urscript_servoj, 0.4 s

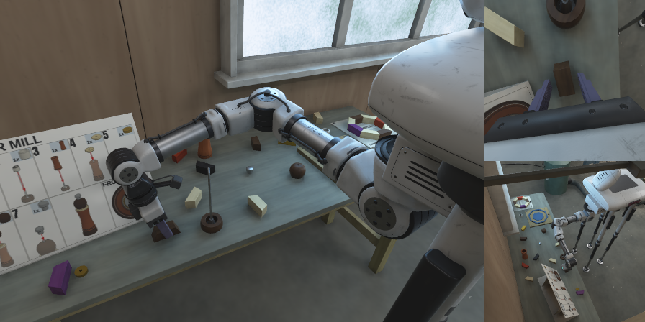R joints 1 99 -101 92 100 -94 4, 634 323 33, -1 -26 -96, -100 9 -1, 51. Torso joints 560. Base. Camera 76 461 617, 68 -47 -57, -56 -83 2
servoj([0.0182, 1.7363, -1.7640, 1.6085, 1.7395, -1.6405, 0.0750])
rq_move(138)
set_torso([0.560])
set_base([0.000, 0.000, 0.0000])

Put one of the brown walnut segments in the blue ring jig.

servoj([0.0185, 1.7366, -1.7634, 1.6093, 1.7397, -1.6410, 0.0754])
rq_move(255)
